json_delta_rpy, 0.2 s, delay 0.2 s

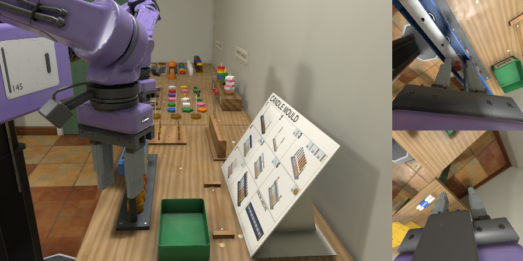R 601 -349 255, 0 0 -100, 99 -13 0, 42. L 418 77 196, 0 -1 -100, 92 -39 0, 28. Base. Camera 826 -711 498, -27 90 -35, 95 30 2

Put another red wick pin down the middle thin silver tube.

{"left": {"position": {"x": 1.1, "y": 5.2, "z": 16.3}}}
